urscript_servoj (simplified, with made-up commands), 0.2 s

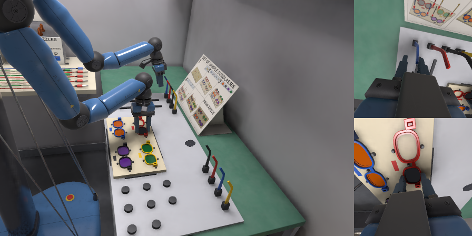R joints -33 15 88 -7 -107 -61, 453 -2 844, 0 -14 -99, 100 4 0, 42. L joints 13 25 83 3 -97 -13, 614 331 906, 21 0 -98, 0 -100 0, 30. Torso joints 708. Base. Camera 253 -875 1503, 32 78 -54, 95 -30 13
right: servoj([-0.5811, 0.2563, 1.5415, -0.1240, -1.8717, -1.0637])
right: rq_move(142)
left: servoj([0.2329, 0.4403, 1.4525, 0.0493, -1.6876, -0.2191])
left: rq_move(174)
set_torso([0.708])
set_base([0.000, 0.000, 0.0000])

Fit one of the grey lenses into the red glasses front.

right: servoj([-0.5830, 0.2584, 1.5352, -0.1268, -1.8710, -1.0624])
right: rq_move(113)
left: servoj([0.2330, 0.4414, 1.4497, 0.0494, -1.6865, -0.2193])
